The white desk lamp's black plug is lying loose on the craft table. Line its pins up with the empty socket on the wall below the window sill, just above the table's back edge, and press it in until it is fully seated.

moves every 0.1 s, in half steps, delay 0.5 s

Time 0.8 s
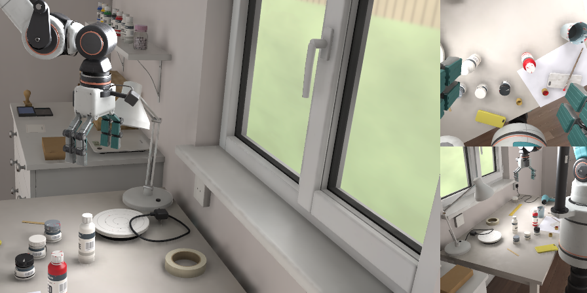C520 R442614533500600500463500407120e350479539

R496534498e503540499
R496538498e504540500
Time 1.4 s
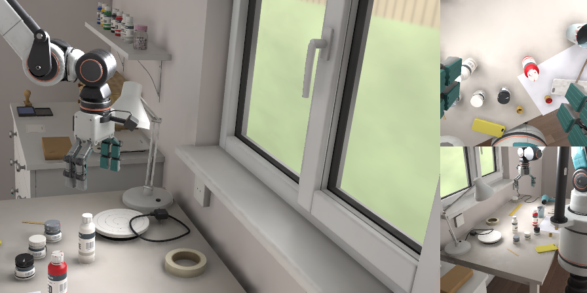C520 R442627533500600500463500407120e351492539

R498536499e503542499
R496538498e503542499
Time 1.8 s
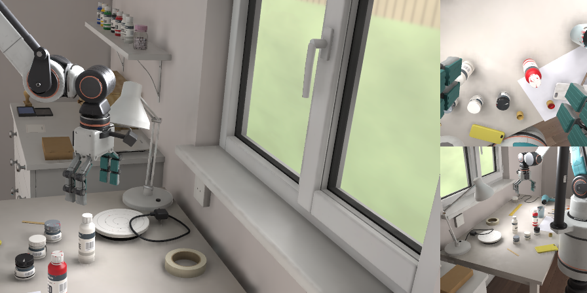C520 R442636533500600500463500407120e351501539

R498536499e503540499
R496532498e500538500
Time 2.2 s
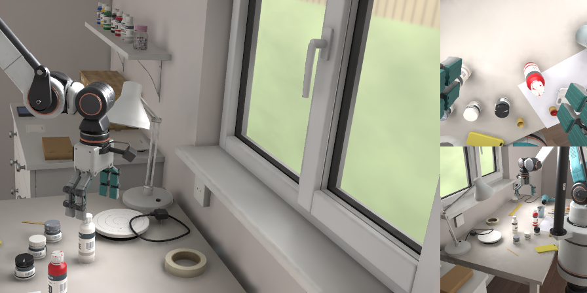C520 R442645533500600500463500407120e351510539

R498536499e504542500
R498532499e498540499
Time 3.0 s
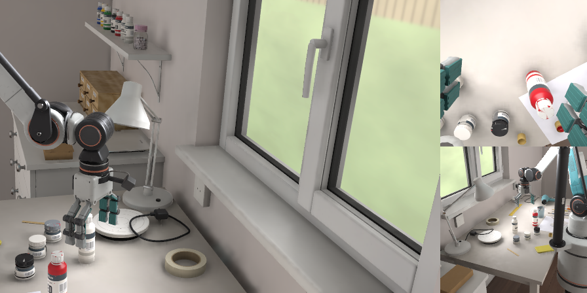C520 R442662533500600500463500407120e351528539

hold
R505496513500496496492
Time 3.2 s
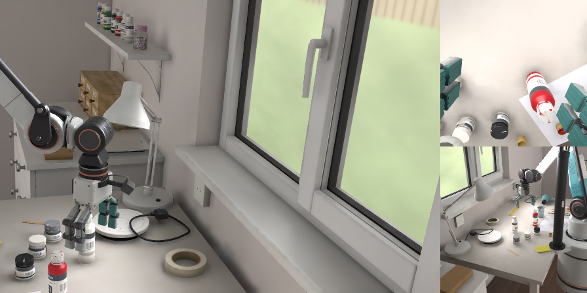C520 R442664533500600500463500407120e349531540

R515496532502492490483
R519498547502490486500
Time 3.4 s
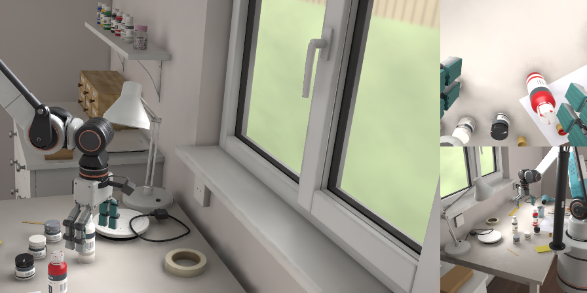C520 R442664533500600500463500407120e350532540

R524498556501488483476
R528500568501484481500
R529502577503482477492
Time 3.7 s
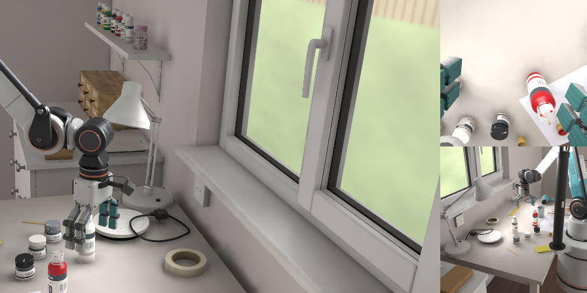C520 R442664533500600500464500407120e349532540

R528504583502480475500
R525506591503478473491
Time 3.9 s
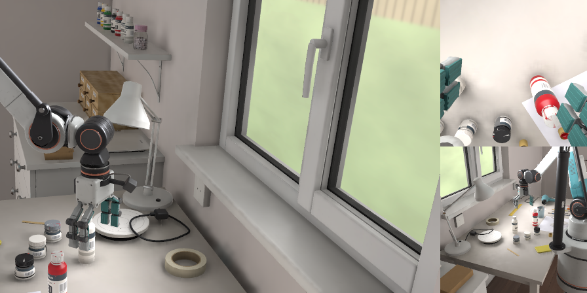C520 R444664536503600500466501406119e349532541

R524508597503478473500
R521512600503478473492
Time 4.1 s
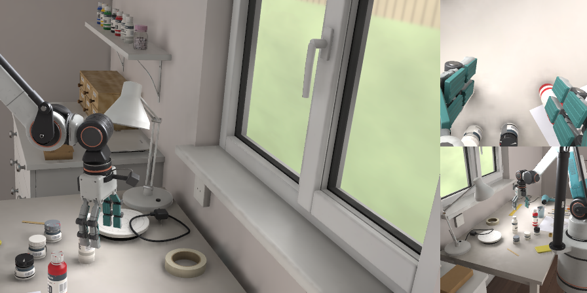C520 R447664543509600501471503404095e348531542

R518516603503476471500
R513518603503476471500
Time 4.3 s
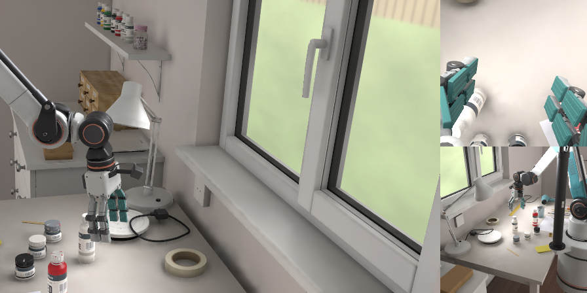C520 R450665551517598502478506403086e348531544

R507520603504476474500
R502524603504476474500
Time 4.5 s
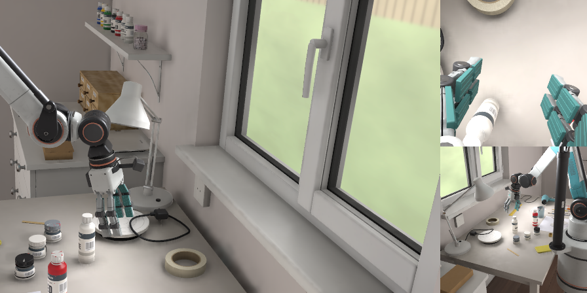C520 R453666562527596505487509401077e349531547

R502526598502476475500
R501528596501478477500
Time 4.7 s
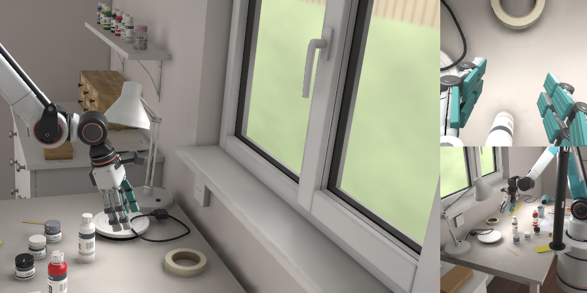C520 R456667573536593508496510401069e350532550

R503528592501480481500
R506524585500480485500
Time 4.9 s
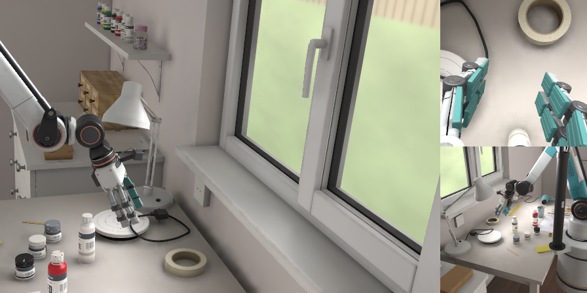C520 R457670587546587514509511401069e354535556

R509520577501482487500
R511516572499486491500
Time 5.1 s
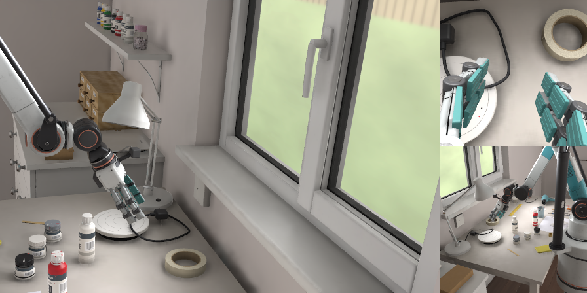C520 R458672596552584518516511402069e356536559

R512510559498488495500
R509506545497490497500
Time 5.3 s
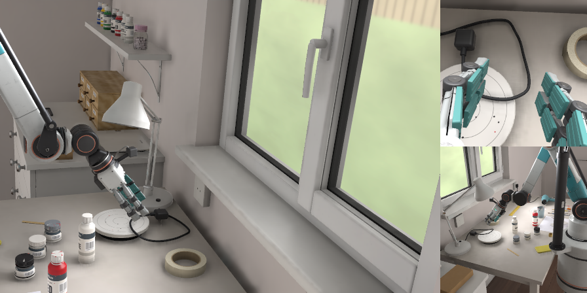C520 R458676607558579523525509404069e360539565

R504502521
R500500504
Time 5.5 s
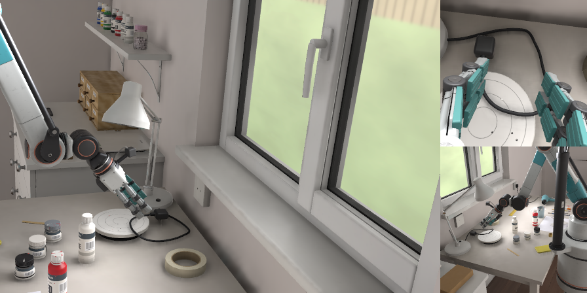C520 R459680619561574528535507406069e366545572

R498496499
R498496499
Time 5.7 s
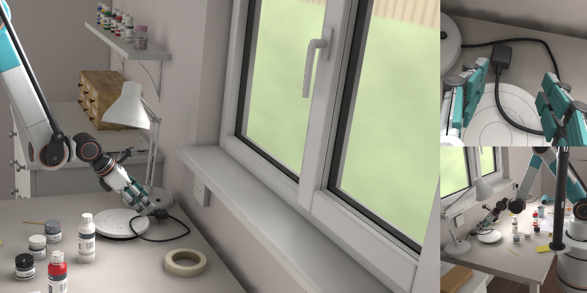C520 R460681625562573530538505408069e367546574

hold
hold
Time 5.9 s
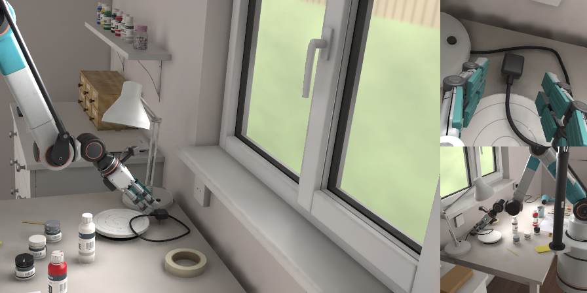C520 R461682631561572531542504409069e368548577

R496494498
hold
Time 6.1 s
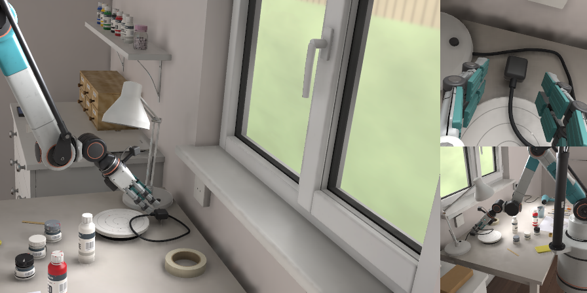C520 R462683631561572532542504409069e368549577

hold
hold
R514500502498500504500
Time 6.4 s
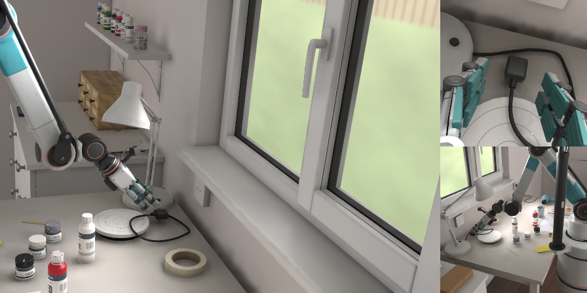C520 R462683631561572532542504410069e368549577

R532504507494498508500
R537512509493498512500
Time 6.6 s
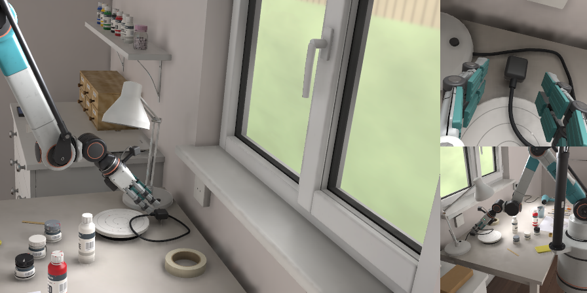C520 R462683631561572532542504410069e368548577

R534520512494500515500
R525526513492500514500
